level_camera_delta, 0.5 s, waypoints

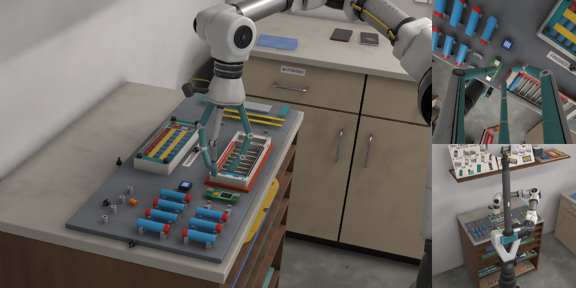R 51 688 1324, -3 99 -11, 29 11 95, 39, tips 0 -26 199, 23 13 200, -23 13 200. Base. Camera 757, 3 43 90, 100 -7 0

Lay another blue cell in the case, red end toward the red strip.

R412504408511501497499t500499500i499499499m500500499 B500500500
